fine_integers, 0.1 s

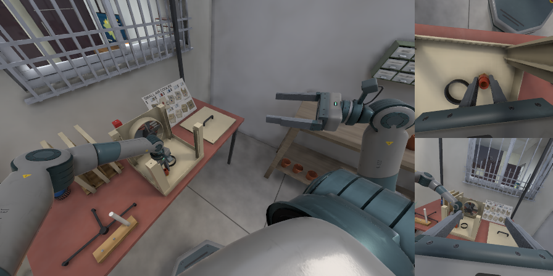R 374 -436 506, 83 50 -23, 53 -84 9, 128. L 622 -19 28, 0 0 -100, -63 78 0, 31. Base. Camera 124 -39 773, 61 -33 -72, -47 -88 0
37406,-43617,50587,-21529,-7092,-17499,12800,62223,-1908,2821,-10484,29598,-29,3100,0,0,0

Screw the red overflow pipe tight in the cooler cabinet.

37402,-43621,50581,-21525,-7109,-17513,12800,62202,-1933,2879,-13373,28348,-107,4100,-1,0,-2
